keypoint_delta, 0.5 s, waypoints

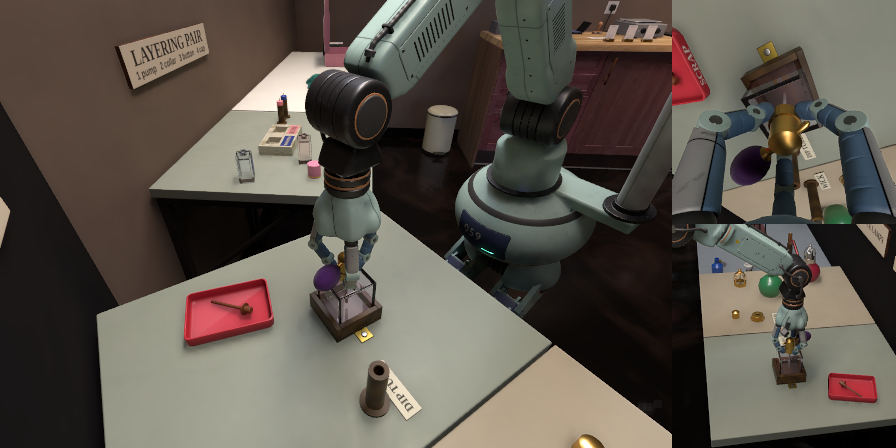R 15 371 381, 1 100 0, 93 0 -38, 25, tips 0 -19 146, 18 10 146, -18 11 146. Base. Camera 473, 0 59 80, 100 0 0

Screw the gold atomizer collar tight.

R500500501537501511462501485t500517492i478488487m520487488 B500500500
